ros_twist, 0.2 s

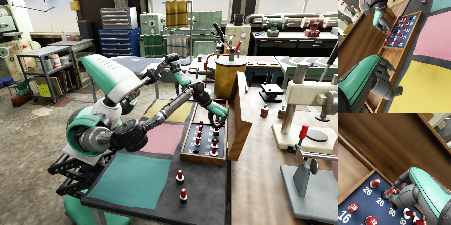R 709 -66 74, 2 0 -100, 99 10 1, 3, tips 16 34 124, 16 57 125, 7 45 63, -10 43 56, -22 42 51. L 514 172 111, -1 -1 -100, -72 70 0, 25, tips 15 -19 125, 15 -75 125, 7 -44 74, -10 -40 66, -21 -39 59. Base. Camera 643 -932 606, -16 87 -47, 99 16 -3

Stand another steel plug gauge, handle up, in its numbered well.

right_twist: {linear: {x: 0.003, y: 0.002, z: -0.008}, angular: {x: 0.00, y: 0.00, z: 0.00}}
right_gripper: {position: 0.000}
right_thumb: {thumb_x: 0.000, thumb_y: 0.000, thumb_z: 0.000}
right_index: {index_x: 0.000, index_y: 0.000, index_z: 0.000}
right_middle: {middle_x: 0.000, middle_y: 0.000, middle_z: 0.000}
right_ring: {ring_x: 0.000, ring_y: 0.000, ring_z: 0.000}
right_little: {little_x: 0.000, little_y: 0.000, little_z: 0.000}
left_twist: {linear: {x: 0.000, y: 0.000, z: 0.000}, angular: {x: 0.00, y: 0.00, z: 0.00}}
left_gripper: {position: 0.025}
left_thumb: {thumb_x: 0.000, thumb_y: 0.000, thumb_z: 0.000}
left_index: {index_x: 0.000, index_y: 0.000, index_z: 0.000}
left_middle: {middle_x: 0.000, middle_y: 0.000, middle_z: 0.000}
left_ring: {ring_x: 0.000, ring_y: 0.000, ring_z: 0.000}
left_little: {little_x: 0.000, little_y: 0.000, little_z: 0.000}
cmd_vel: {linear: {x: 0.000, y: 0.000}, angular: {z: 0.00}}
